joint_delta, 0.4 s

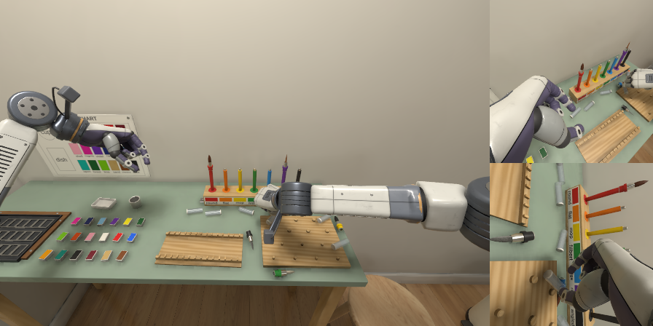R joints 90 34 -105 104 40 -54 31, 612 -80 60, 38 -30 -87, 63 78 0, 15, tips 15 26 124, 15 68 125, 7 44 74, -10 41 66, -22 40 59. L joints 62 49 -26 83 94 -90 21, 585 280 262, -26 -56 -78, -95 31 9, 13, tips 15 -27 124, 15 -66 126, 6 -43 74, -10 -40 66, -21 -39 60. Torso joints 624. Base. Camera 139 1 556, 84 1 -55, 1 -100 0

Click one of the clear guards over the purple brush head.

R490499498497485504503499t500501500i500500500m500500500r500500500l500501499 L500500500500500500500501t500501500i500500500m500500500r500500500l500500500 B500500500
